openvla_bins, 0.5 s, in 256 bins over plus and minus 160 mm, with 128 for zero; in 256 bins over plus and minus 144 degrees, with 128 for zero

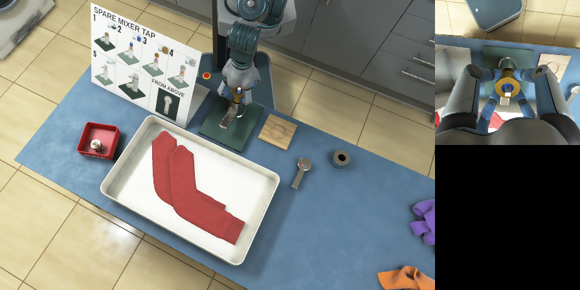R 70 -174 1067, 0 39 92, 39 85 -36, 41, tips 0 -30 157, 30 0 157, 0 30 156, -30 0 157. Base. Camera 1057, 0 -39 -92

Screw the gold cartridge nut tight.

128 128 128 128 149 177 42 128 128 128 128 128 128 128 128 128 128 128 128 128 128 128
